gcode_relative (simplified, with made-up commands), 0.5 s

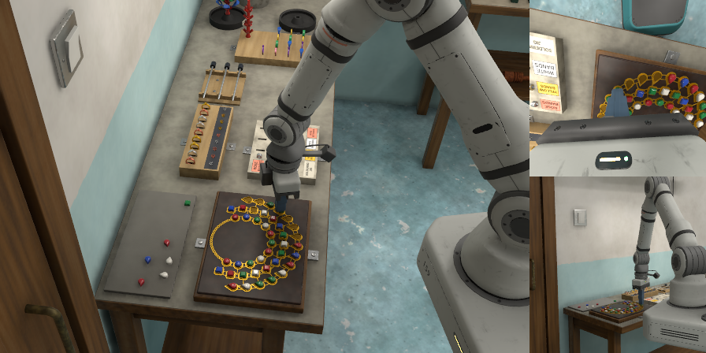R 395 -284 48, 0 0 -100, -1 100 0, 0. Base. Camera 597 565 995, -14 -70 -70, -99 16 3

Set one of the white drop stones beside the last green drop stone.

G91 G1 X42.7 Y21.5 Z7.5 A0.0 B0.0 C28.2 S0.1
